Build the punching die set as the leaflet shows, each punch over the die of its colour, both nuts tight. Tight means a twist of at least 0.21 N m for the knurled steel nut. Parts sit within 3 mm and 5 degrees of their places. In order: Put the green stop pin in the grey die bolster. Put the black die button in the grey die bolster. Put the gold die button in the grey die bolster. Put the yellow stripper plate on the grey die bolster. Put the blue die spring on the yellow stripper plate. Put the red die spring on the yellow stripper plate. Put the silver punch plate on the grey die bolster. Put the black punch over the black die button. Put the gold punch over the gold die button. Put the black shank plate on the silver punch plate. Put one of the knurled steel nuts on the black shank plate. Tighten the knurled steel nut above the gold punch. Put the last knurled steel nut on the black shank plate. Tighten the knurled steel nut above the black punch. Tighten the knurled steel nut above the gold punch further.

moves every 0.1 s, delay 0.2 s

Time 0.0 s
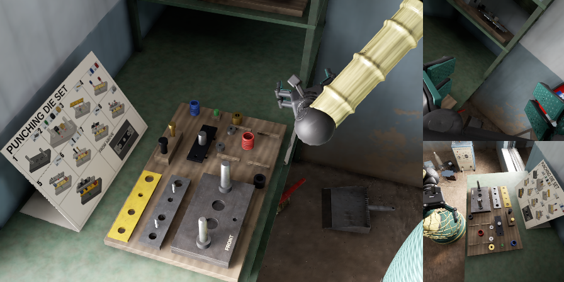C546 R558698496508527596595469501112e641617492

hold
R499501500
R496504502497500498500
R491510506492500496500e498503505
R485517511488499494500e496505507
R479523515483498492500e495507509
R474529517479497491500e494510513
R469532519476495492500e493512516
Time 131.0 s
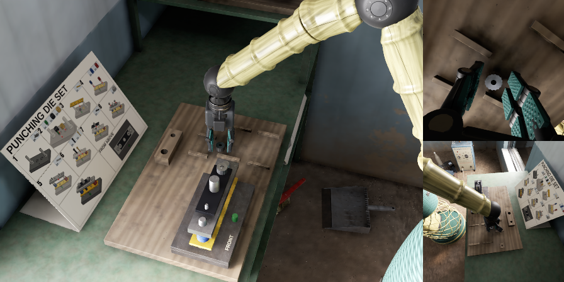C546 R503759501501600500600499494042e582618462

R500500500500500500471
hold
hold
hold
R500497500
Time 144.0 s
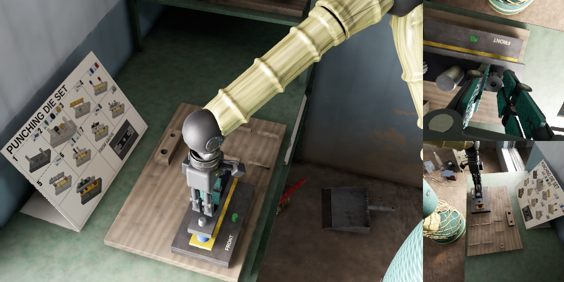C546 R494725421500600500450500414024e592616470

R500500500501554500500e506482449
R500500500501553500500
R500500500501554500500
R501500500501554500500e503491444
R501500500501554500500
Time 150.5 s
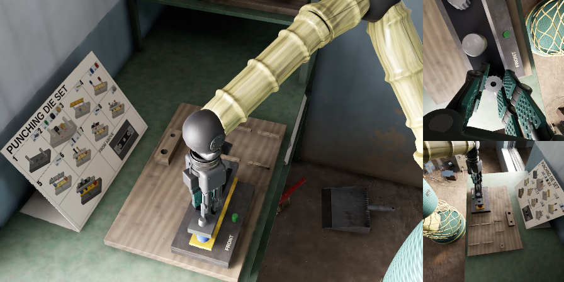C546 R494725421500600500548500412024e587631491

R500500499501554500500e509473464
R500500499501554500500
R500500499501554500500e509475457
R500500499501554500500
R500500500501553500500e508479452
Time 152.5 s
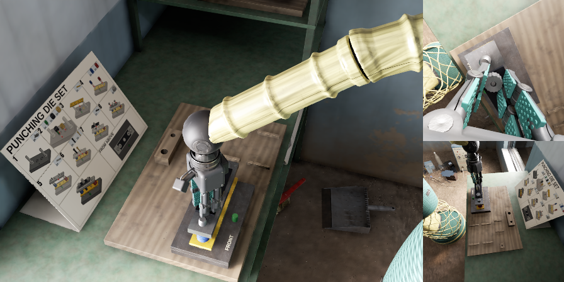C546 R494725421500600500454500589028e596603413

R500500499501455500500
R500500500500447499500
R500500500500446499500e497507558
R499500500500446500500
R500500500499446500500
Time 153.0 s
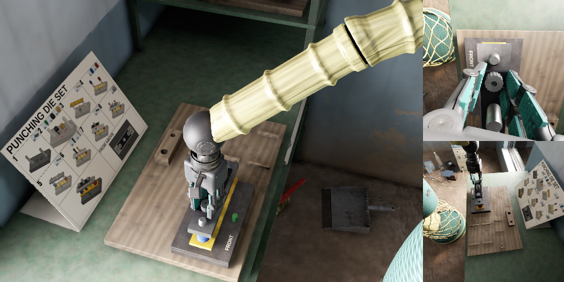C546 R494725421500600501412500548034e596603430

R500500500500446499500e494516553
R500500499500447500500
R500500500500447500500e493520549
R500500500500446500500
R500501500500446499500e490525543
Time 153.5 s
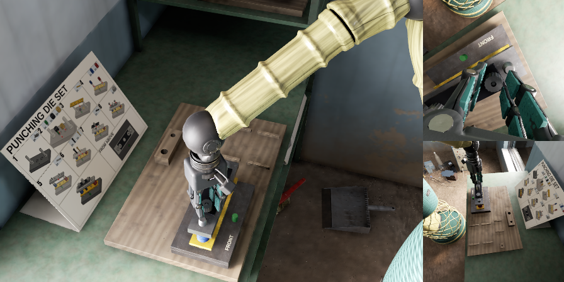C546 R494725421500600501414501450034e594611459

R500501499500447499500
R500500499500447499500e490527538
R500500500500446500500
R500500500500446500500e489528532
R500500499500446499500
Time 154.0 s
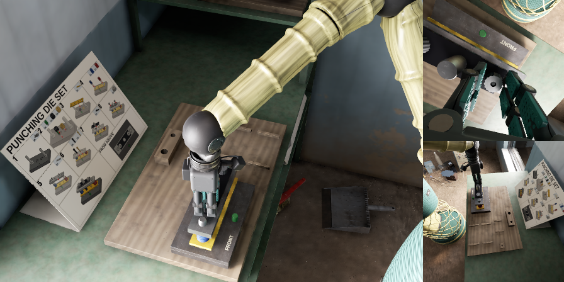C546 R494725421500600501498501400034e589624482

R500501499500447499500e489527525
R500501500500446500500
R500500500500446500500e490527522
R500500500500446499500
R500501499500446499500e489526517
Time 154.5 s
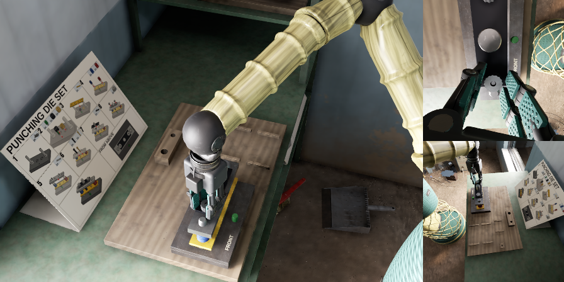C546 R494725421500600501585500447034e584639497

R500500499500446500500
R500500500500447500500e491524514
R500500500500446500500
R499501500500446499500e491524512
R500500499500446499500
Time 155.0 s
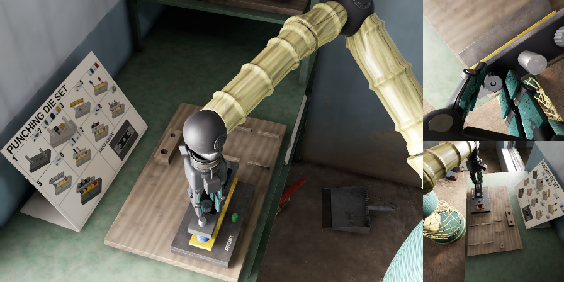C546 R494725421500600501589500545034e578652507

R500500499500446500500e491522509
R500500499500446500500
R500501500500446500500e491522507
R500500500500450500480
R500500500501471500500
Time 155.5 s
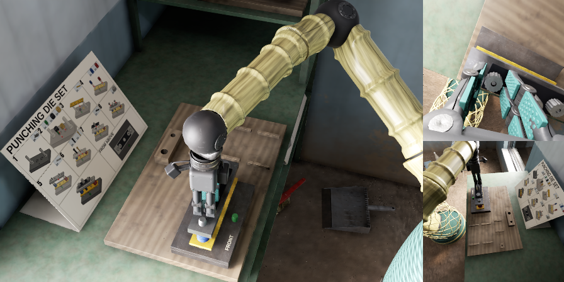C546 R494725421500600500508500600034e574664512

R500499499501497500500e498502500
R500499500500524500500e502494498
R500499500500545500500
R500500500500554500500e508479492
R500500500500555500500
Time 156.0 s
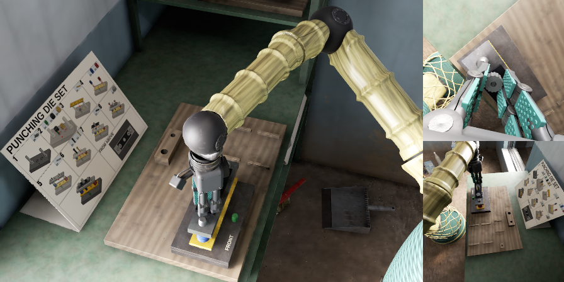C546 R494725421500600500477500597024e572668513

R500500500500554500500e508479491
R500500500500554501500
R500500500500555501500e509478490
R500500500500554500500
R500500500500554500500e509477487
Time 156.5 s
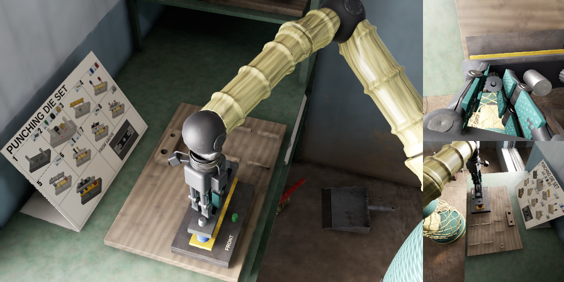C546 R494725421501600500571499570024e577656509

R500500499501554501500
R500500499501554500500e509475483
R500500499500554500500
R500500500500554500500e510475481
R500500500501554500500
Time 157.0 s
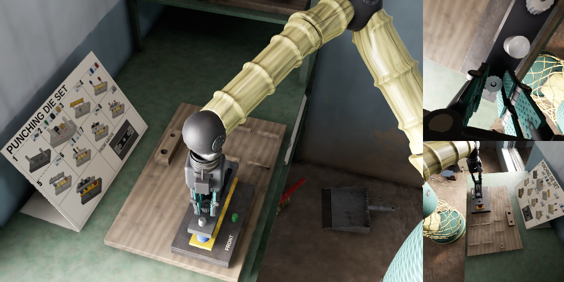C546 R494725421501600500597500476024e582644501

R500500499501554500500e510473476
R500500499501554500500
R500500499500554500500e510473470
R500500499501554500500
R500500499501554500500e510474465
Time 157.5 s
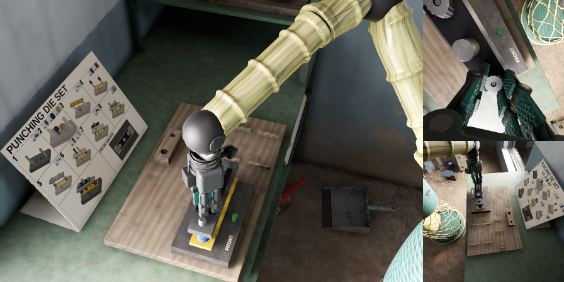C546 R494725421501600500529500404024e587629488

R500500499501554500500
R500500499501554500500e509475458
R500500499501554500500
R500500499501554500500e508477452
R501500499501554500500
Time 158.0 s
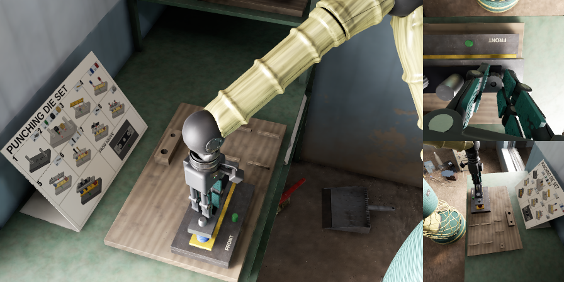C546 R494725421500600500433500426024e592616469

R500500499501554500500e506482448
R500499499501554500500
R500499499501554500500e504488445
R501499500501554500500
R501499500501553500500
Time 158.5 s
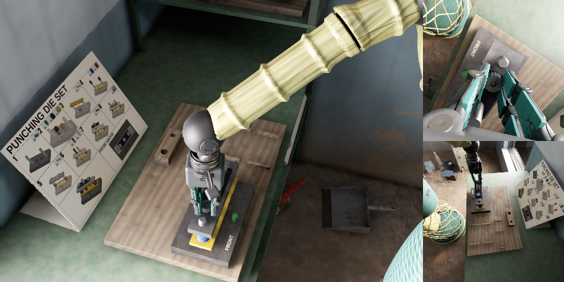C546 R494725421500600500402500519024e596605442

R500499500501550500500e500498446
R500499500501531499500
hold
R500499500501501500500
hold
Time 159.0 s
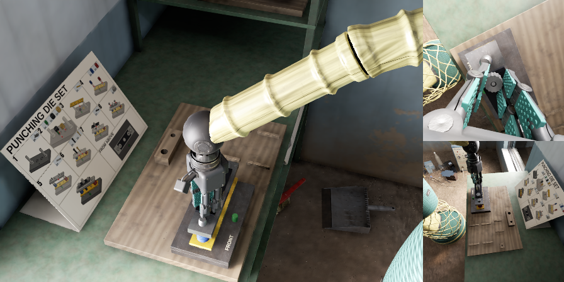C546 R494726421500600500452500588024e596603417

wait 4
R501498500
hold
hold
R501498500500498500510
R501498500500492500500
R501498500501474500500
R500500499500457500500e500502543
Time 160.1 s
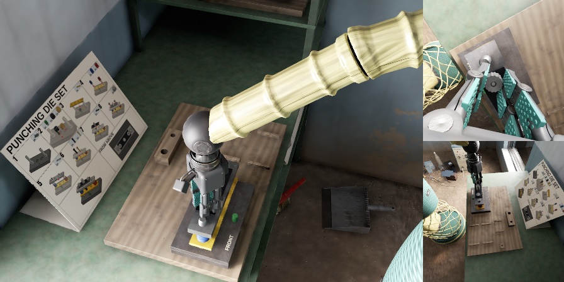C546 R494726421500600500452500588024e596603417

R499501500500449500500
R500501501500447500500e497507556
R501500499500447499500
R500500499500447499500e495514554
R499501500500447500500
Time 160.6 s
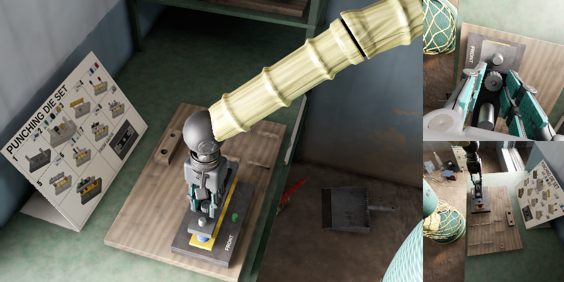C546 R494725421500600501405500530034e596604438

R499500500500447500500e494519550
R501499499500448499500
R500500500500448499500
R499501500499448500500e491524543
R500500499499447500500e490527543
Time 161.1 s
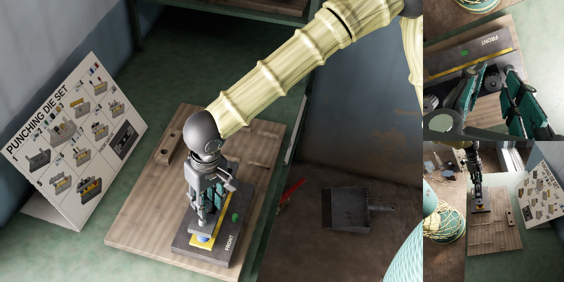C546 R494725421500600501424501436034e593614465

R501500500500447500500
R500500500500447500500e489527533
R500500499500447499500
R500501500500452499479e489526526
R500501500500472500500
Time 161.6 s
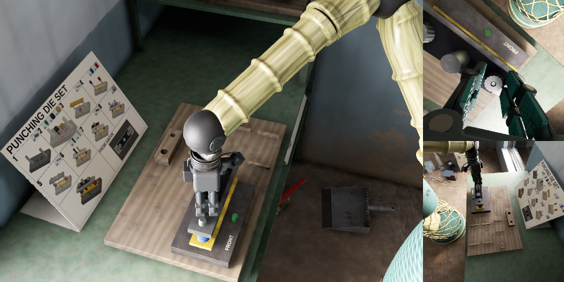C546 R494725421500600500514500401034e588627486

R500500499500497500500
R500500499500522500500
R500500499500540500500e508480479
R500500499500548500500
R500500499500549500500e509475471
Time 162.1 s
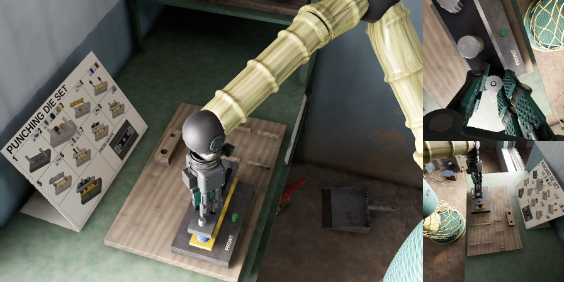C546 R494725421500600500543500410024e586632491

R501500499501549500500e509476470
R500500499501549500500
R500500499500549500500
R501500499501549500500e508478461
R501500499501548500500
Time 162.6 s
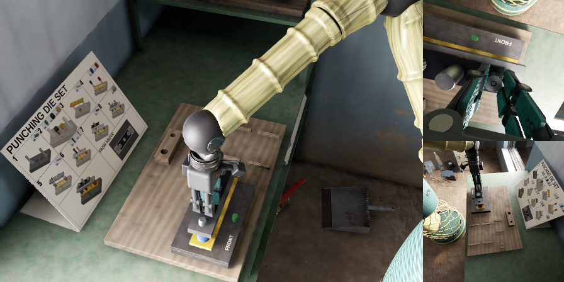C546 R494725421500600500455500411024e591619475

R501499499500548500500
R501499499501549500500e506482454
R501499499501549500500
R501499499500549500500
R501499499500546500500e503490453
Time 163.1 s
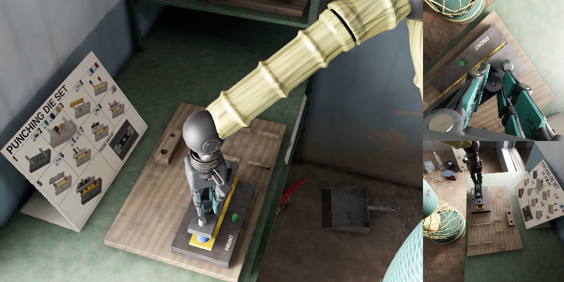C546 R494725421500600500402500482024e595609453

R500499500501532500500
R500499500501517499500
R501499500500507500500
R501499500500503500500
hold
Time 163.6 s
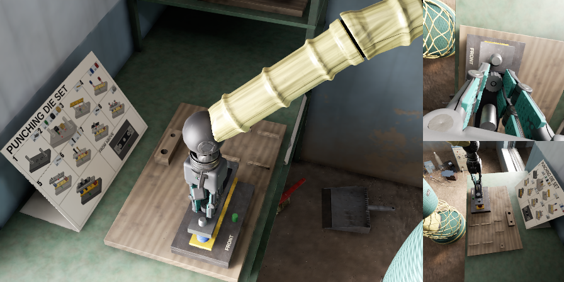C546 R494725421500600501412500547024e596604434

hold
R501499500500501500510
hold
hold
R500500499
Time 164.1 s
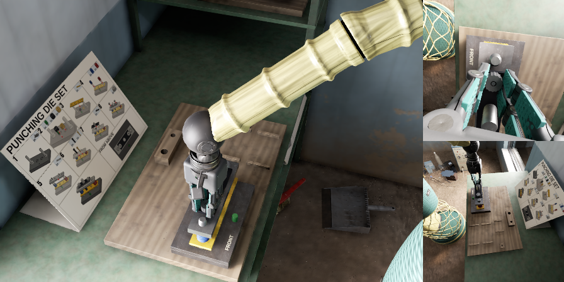C546 R494725421500600500412500548024e596604434

R499494499
R500482500
R501470502500498500500e514495506
R503464506500494500500e518495513
R504471512500490500500e516497519
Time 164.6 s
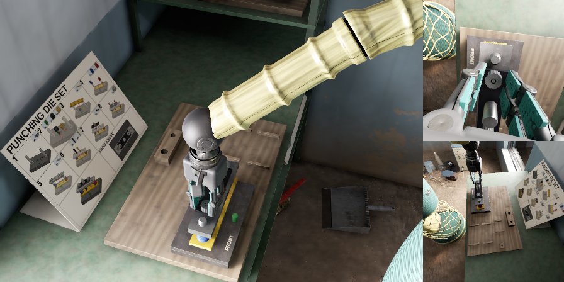C546 R494722421500600500413500549034e598603433

R505485516500485500500e511501524
R505495518500483500500e507503528
R506499519500483499500e506504529
R506500519500483499500e506505529
R506500519500482500500e506506528
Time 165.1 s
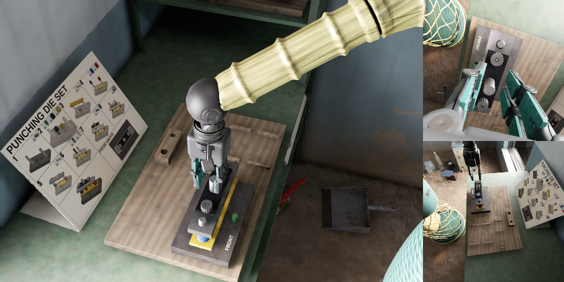C546 R496710428500600500404500529034e606602444

R506500519500482500500e507506528
R507500518500483500500e507507527
R507500518500483500500e507507527
R506500519500483500500e507508527
R506502519501483500500e506509527
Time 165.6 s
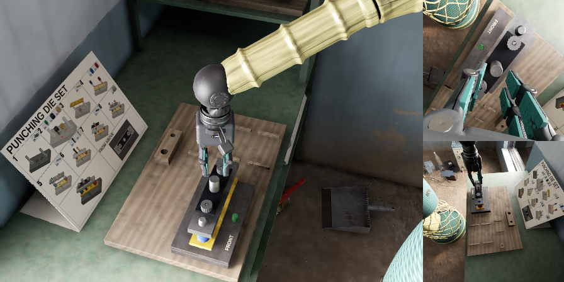C546 R500710439500600500400500496034e610606460

R506505519501483500500
R505515515500486500500
R503530509500491500500
R501535503500496499500
R500528500e488506505
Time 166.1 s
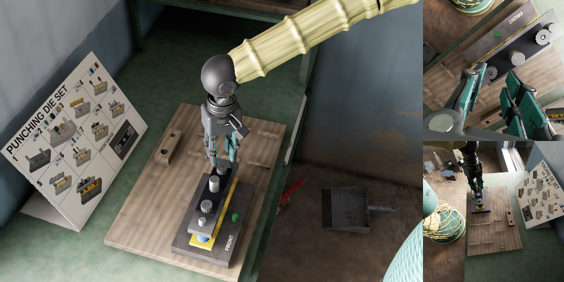C546 R503713449500600500406500466034e613610474

R500516500500489500500e494509513
R501506500500469501500e498516527
R500501500500456500500e499521536
R500500500500452500500
R499500500500452500500e498524534
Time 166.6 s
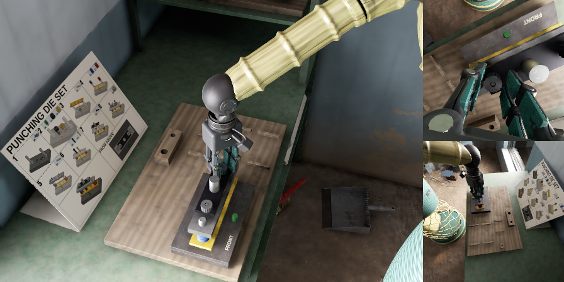C546 R503725450500600500418500443034e608616482

R500499499500452500500
R500500500500452500500e496525530
R500500499500452500500
R500500500500451500500e495526526
R500500500500451500500
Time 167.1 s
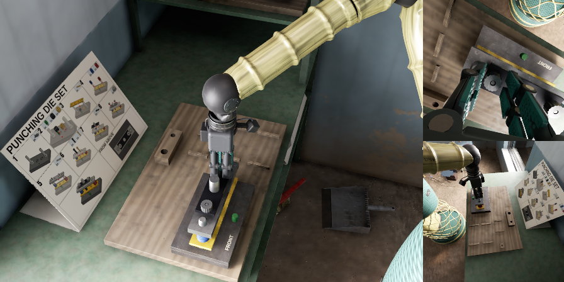C546 R503725450500600500495500400034e607629500

R500501500500452500500e494524522
R500500499500452500500
R500500499500452500500e494523517
R500500499500452500500
R500500500500451500500e494521514
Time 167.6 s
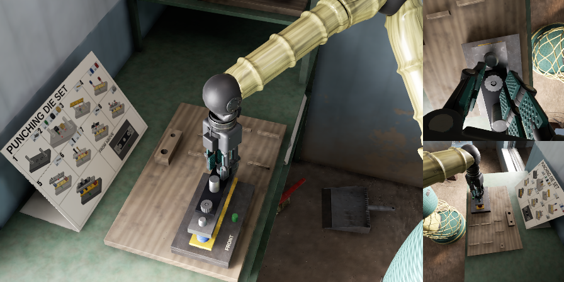C546 R503725450500600500577500436034e604642512

R500500500500451500500
R500500499500452499500e494520513
R500500499500452500500
R500500500500464500479
R500500500
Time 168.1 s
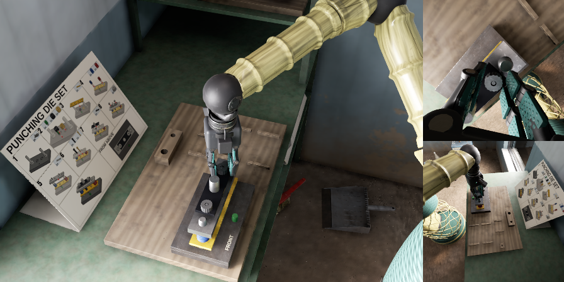C546 R503725450500600500597500522034e601653520

R500500499500511500500e500497498
R500500499500536500500
R500500499500550500500e505482489
R500500499500554500500
R500500499500554500500e505479485
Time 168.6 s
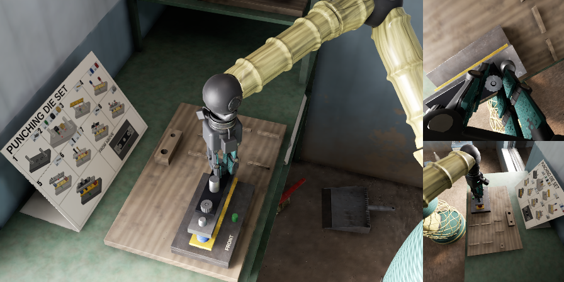C546 R503725450500600500596500529024e601653520

R500500499500554500500
R500500499500555500500e505476482
R500500499500555500500
R500500499500554500500e505476478
R500500499500554500500
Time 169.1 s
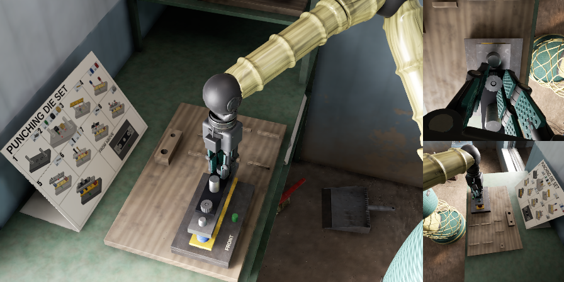C546 R503725450500600500574500433024e604642512

R500500499500553499500e504474474
R500500499500554499500
R500500499500555500500e503473468
R500500499500554500500
R500500499500554500500e502474462
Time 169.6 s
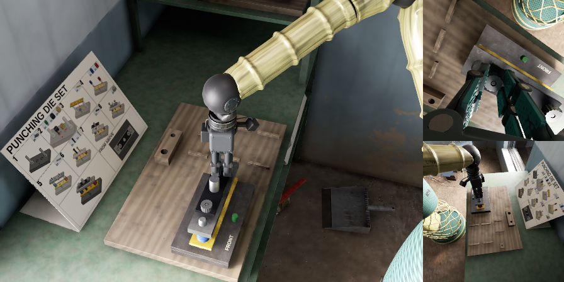C546 R503725450500600500483500402024e607627498

R500500499501555499500
R500500499501555499500e499474454
R500500499501555500500
R500500499500554500500e498478450
R500500499500555500500e496481448
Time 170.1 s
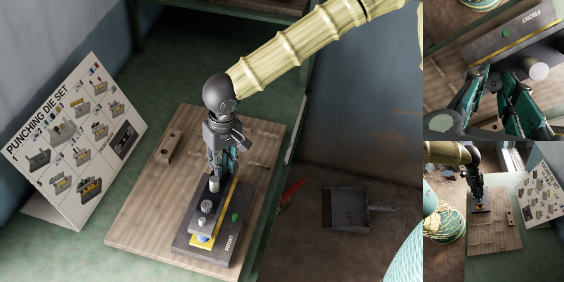C546 R503725450500600500407500464024e608613477

R500500499501546499500
R500500499501528499500
R500500499500514500500e498497487
R500500499500507500500
hold
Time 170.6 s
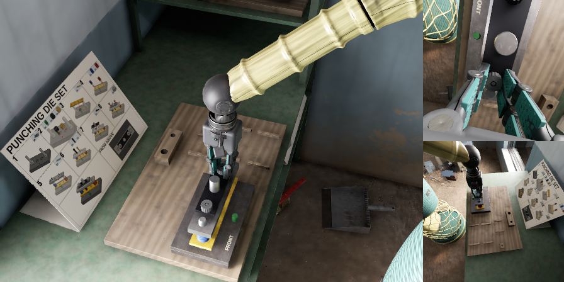C546 R503725450500600500409500542024e607605455

hold
R500500499500504500500
R500500499500508500500
R500500499500507500500
hold
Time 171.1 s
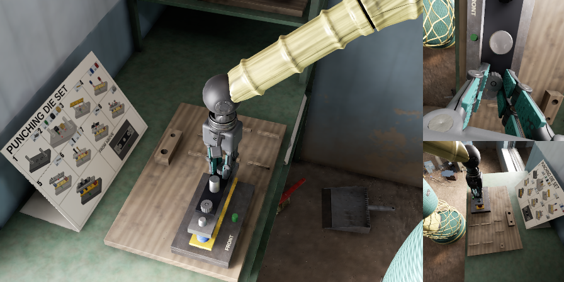C546 R503725450500600500413500549024e607604453

hold
R500500500500501500510
hold
hold
hold
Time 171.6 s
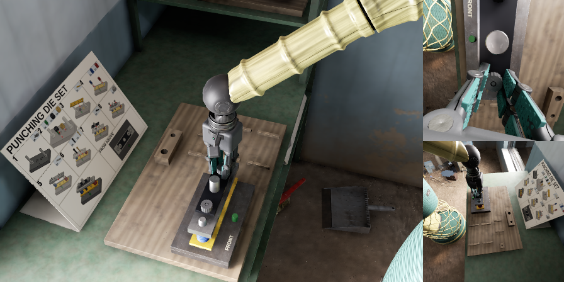C546 R503725450500600501416500554030e606604451

R500497499
R500486499e507498503
R500472500500500500535
R503459500500500503500
R505454498501500506500e535492496
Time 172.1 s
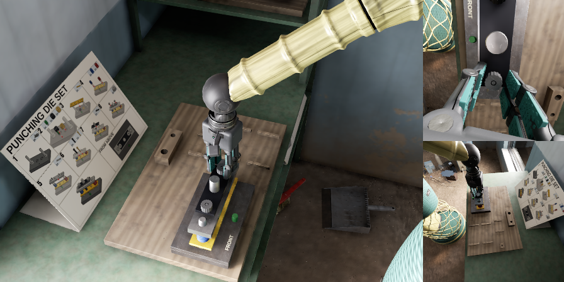C546 R503723450500600501416500554034e608603451

R508463497502499508500e536496510
R509478497503499508500e534505538
R508486498503500509500e531514557
R509485499502500511500e531521564
R513483496503500514500e533526566
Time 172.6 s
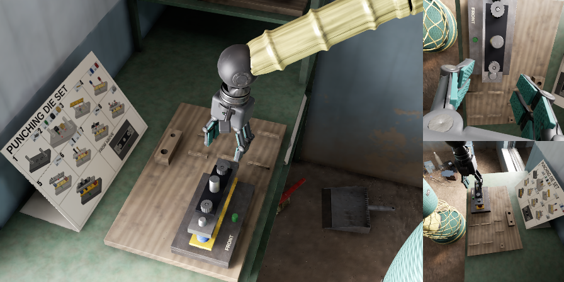C546 R506703448489599503416489554069e625601457

R514482495504500515500e531528560
R511486497503500512500e523524544
R506491498501500508500e515518528
R502495497501500504500e507509513
Re502503504
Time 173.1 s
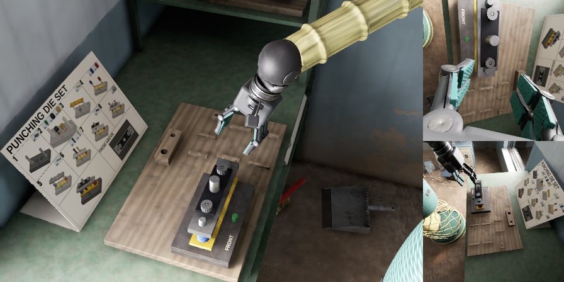C546 R513695448466594509422466553069e641614488

R500500499500500500500
hold
hold
hold
hold
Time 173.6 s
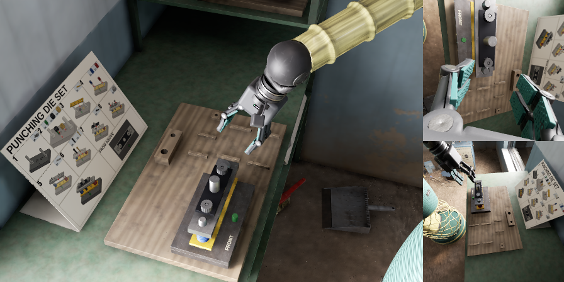C546 R513694447463592510423463552069e643617491

hold
hold
hold
hold
hold
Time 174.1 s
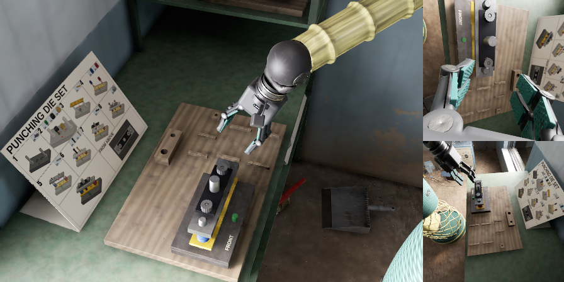C546 R513694447463592510423463552069e643617491

hold
hold
hold
hold
hold
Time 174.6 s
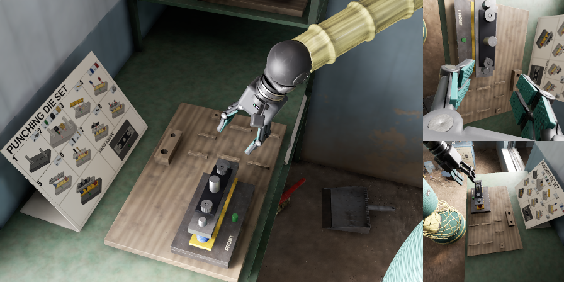C546 R513694447463592510423463552069e643617491

done
